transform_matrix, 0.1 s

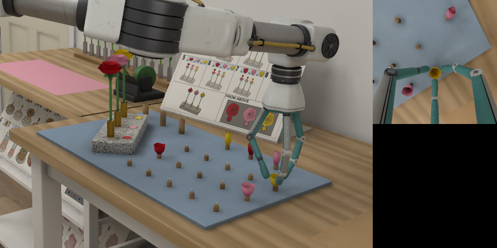R 608 -505 44, 0 0 -100, 41 -91 0, 29, tips 0 -20 199, 18 11 199, -18 11 199. Base. Camera -320 -1257 515, 64 71 -30, 76 -65 5
matrix: 0.914 0.406 -0.001 0.608 0.406 -0.914 0.000 -0.505 -0.001 0.000 -1.000 0.044; gripper: 0.029; thumb: 0.000 -0.020 0.199; index: 0.018 0.011 0.199; middle: -0.018 0.011 0.199
base: 0.000 0.000 0.000

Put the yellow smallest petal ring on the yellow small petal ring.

gripper: 0.024; thumb: 0.000 -0.019 0.199; index: 0.016 0.010 0.199; middle: -0.016 0.010 0.199
